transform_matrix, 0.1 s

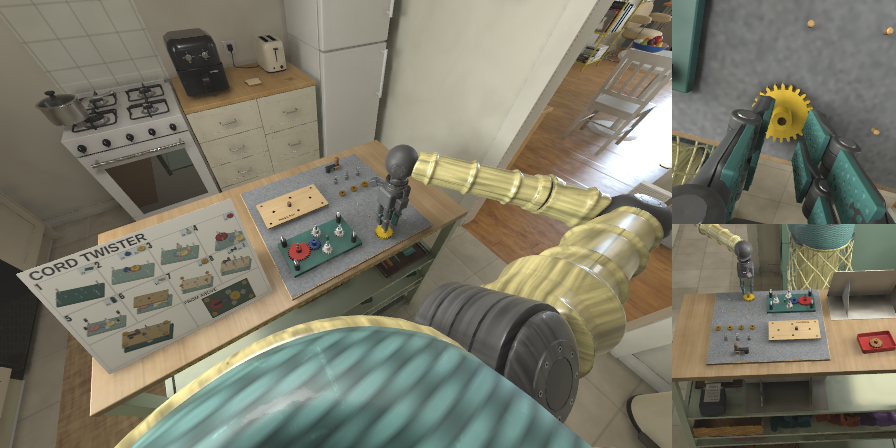R 446 -500 980, 0 1 -100, -9 -100 -1, 28. Base. Head -36 50. Camera 112 -47 1594, 52 -38 -76, -59 -81 0
matrix: 0.996 -0.090 0.001 0.446 -0.090 -0.996 0.005 -0.500 0.000 -0.005 -1.000 0.980; gripper: 0.028
base: 0.000 0.000 0.000
head: -0.629 0.868

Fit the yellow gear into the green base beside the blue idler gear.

matrix: 0.996 -0.092 0.003 0.446 -0.092 -0.996 0.003 -0.499 0.002 -0.003 -1.000 0.964
base: 0.000 0.000 0.001
